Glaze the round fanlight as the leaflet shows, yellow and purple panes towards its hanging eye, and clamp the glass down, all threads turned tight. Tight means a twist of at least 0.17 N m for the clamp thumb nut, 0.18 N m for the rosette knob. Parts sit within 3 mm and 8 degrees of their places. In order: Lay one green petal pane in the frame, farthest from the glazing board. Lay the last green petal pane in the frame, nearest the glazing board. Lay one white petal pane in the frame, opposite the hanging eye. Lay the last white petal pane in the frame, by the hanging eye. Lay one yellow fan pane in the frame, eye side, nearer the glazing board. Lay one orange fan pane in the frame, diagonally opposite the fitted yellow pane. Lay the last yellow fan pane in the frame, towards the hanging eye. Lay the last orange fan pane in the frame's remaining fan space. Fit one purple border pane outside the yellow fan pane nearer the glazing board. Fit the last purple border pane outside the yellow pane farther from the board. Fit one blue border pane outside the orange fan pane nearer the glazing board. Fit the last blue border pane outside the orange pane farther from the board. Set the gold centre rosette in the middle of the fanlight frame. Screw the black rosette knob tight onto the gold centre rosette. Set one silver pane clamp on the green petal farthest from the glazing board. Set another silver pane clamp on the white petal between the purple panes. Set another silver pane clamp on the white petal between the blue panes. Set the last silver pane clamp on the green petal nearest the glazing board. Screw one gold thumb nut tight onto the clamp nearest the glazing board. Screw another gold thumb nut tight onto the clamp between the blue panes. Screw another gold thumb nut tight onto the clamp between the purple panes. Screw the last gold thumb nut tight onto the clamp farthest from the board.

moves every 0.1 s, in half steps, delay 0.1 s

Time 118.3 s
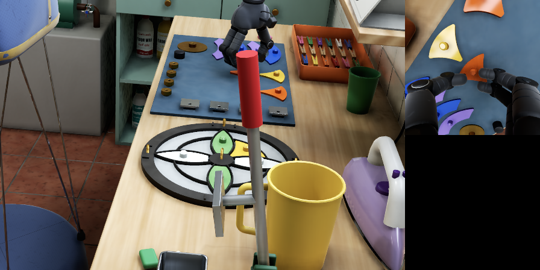C527 R545663671500600500419500442020t500478659i515521660m485521660e499537581

R497512503500502500500
R499508503
R499504503
hold
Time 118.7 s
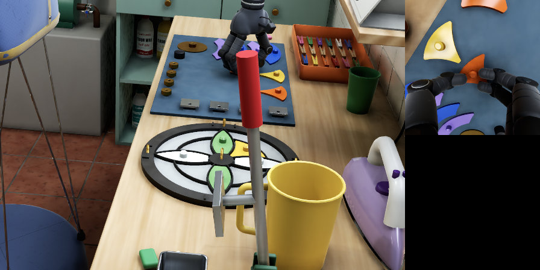C527 R545666671500600500418500443020t500478659i515521660m485521660e500540581

Rt500504500i500495500m500495500
Rt500505500
Ri500495500m500494500
Rt500504500i500495500m500494500
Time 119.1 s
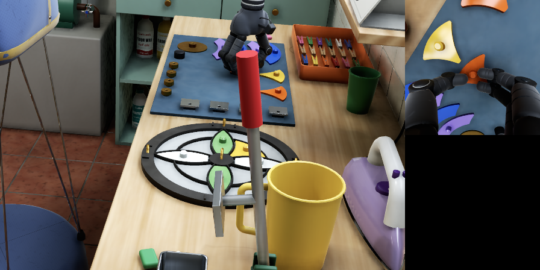C527 R545667671500600500418500443014t500481659i515518660m485518661e500540581

Rt500503500i500495500m500494500
Rt500500499i500499500m500494500
Rt500498499i500500499m500494499
Rt500501499i500498499m500499499
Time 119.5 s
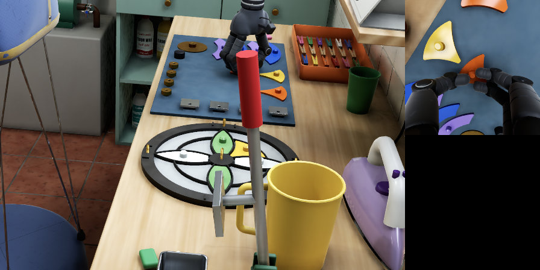C527 R544667671500600500418500443007t500483659i515515661m485511661e500540581

Rt500504498i500496498m500499498
Rt500506498i500494498m500498498
Rt500506497i500494497
Rt500506497i500493497
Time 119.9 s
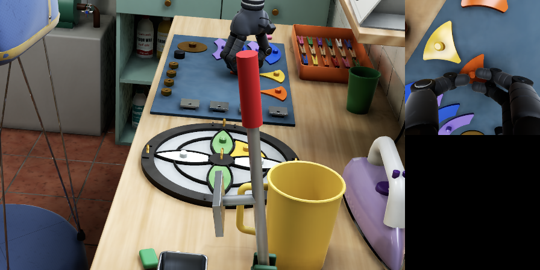C527 R545667671500600500418500443005t500484658i515515660m485509659e500540581

Rm500498499
Rt500506497
Ri500492497
hold
R498496501
R498492501
R499480503
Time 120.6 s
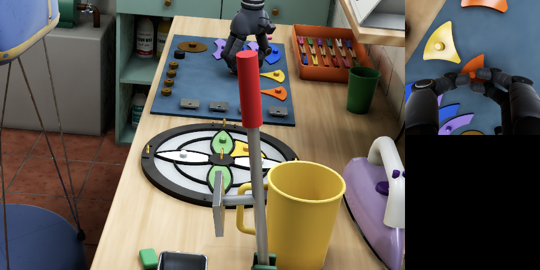C527 R545666671500600500418500443003t500484659i515515661m485506658e500540581

R498466501
R495454489500506500500
R492448473500514500500
R484460441500530500500
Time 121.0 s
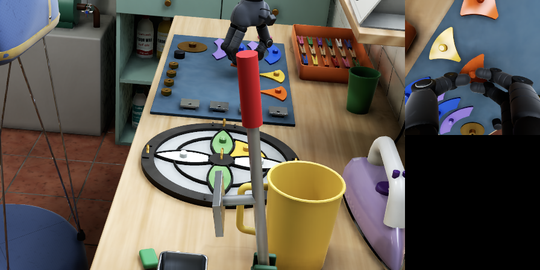C527 R544659669500600500416500445003t500484659i515515661m485506658e498536579

R477472411500546500500e464494415
R471482388500558500500e454500398
R471486382498562501500e445486402
R469490378498564501500e438476407
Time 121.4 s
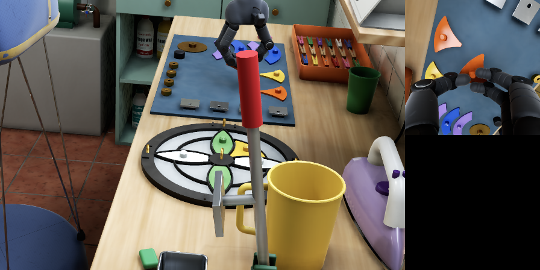C527 R539654649501600501403501477003t500484659i515515661m485506658e490534562

R469488378499566503500e433484405
R466486377499566503500e431502400
R468488376498564501500e429514401
R471490377498562501500e427516406
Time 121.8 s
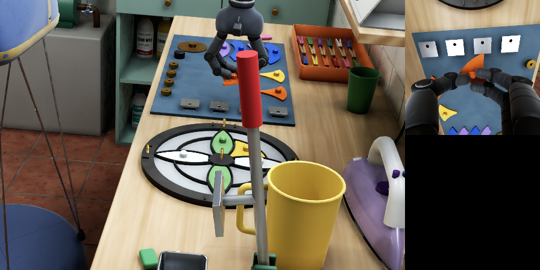C527 R533652622501600501403500525003t500484659i515515661m485506658e476531540

R468494376498564501500e423516412
R468498376498566501500e420508420
R467500379498564501500e420492435
R469502378498564501500e418500436
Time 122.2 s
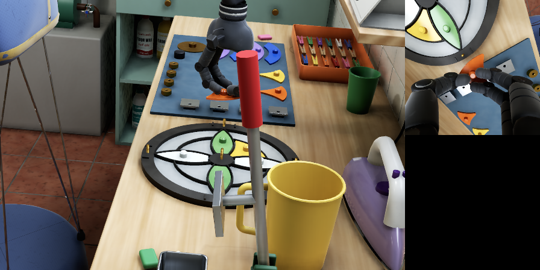C527 R527652595501600501426500567003t500484659i515515661m485506658e459533521

R469506378498564501500e417518432
R470508375498564501500e418530434
R468508376498564501500e417532439
R469504378498564501500e421532446
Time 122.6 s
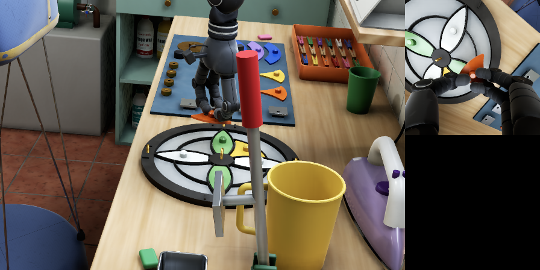C527 R520654568501600501465500594003t500484659i515515661m485506658e440535507

R469506378498564501500e423534451
R473510392498558501500e434532460
R476516408498548501500e447530469
R484526441498530501500
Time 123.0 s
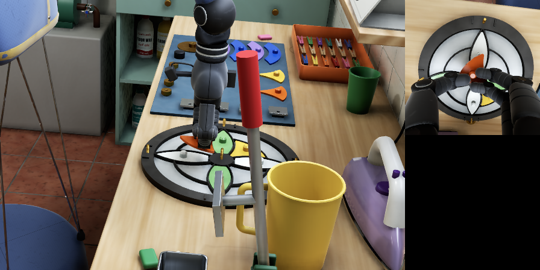C527 R514656544500600501509499600003t500484659i515515661m485506658e423541496

R491534471498516501500
R497530493
R498520501497502499500
hold
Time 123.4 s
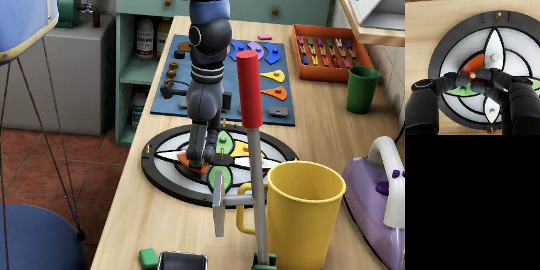C527 R513663537500600500520500598003t500484659i515515661m485506658e419546493

hold
R499496503
hold
hold
hold
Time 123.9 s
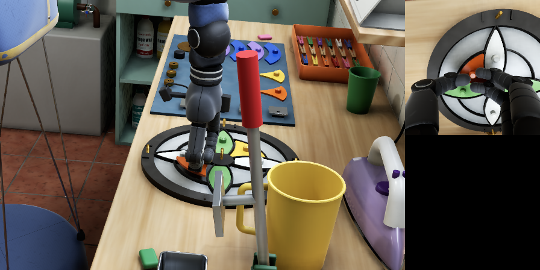C527 R513664537500600500520500598003t500484659i515515661m485506658e420547493

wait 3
R499496503
hold
hold
R499498503
R499502503
R500506500
R500508500500502500500
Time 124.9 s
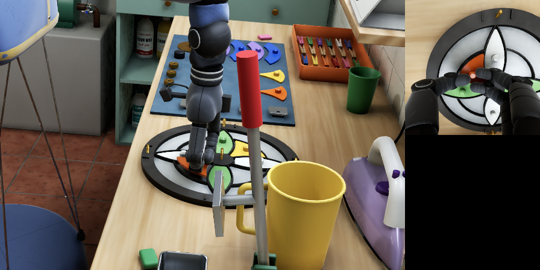C527 R513664537500600500520500598003t500484659i515515661m485506658e420547493

R499508503
R499506503
R499504503
hold
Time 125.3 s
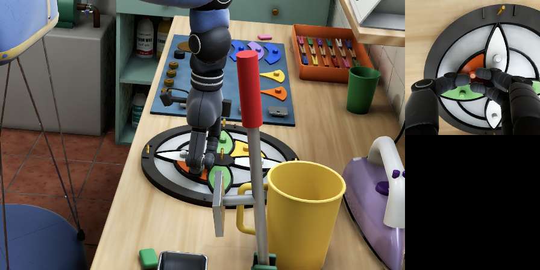C527 R513667537500600500521500598003t500484659i515515661m485506658e420548493

R499498503
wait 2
Rt500503499i500496498
Rt500500499i500499500
Rt500498500i500502500m500502500
Rt500497500i500503500m500503500
Rt500496500i500505500m500505500
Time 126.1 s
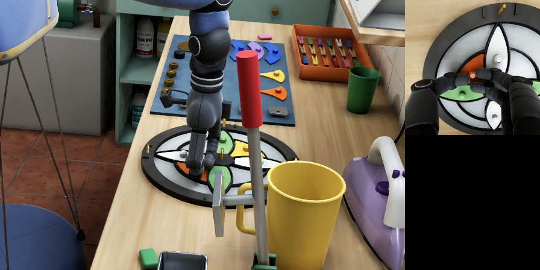C527 R513667537500600500521500598004t500483659i515515661m485506658e421548493

Rt500494500i500507500m500511501
Rt500496500i500504499m500511502
Rt500498500m500509502
hold
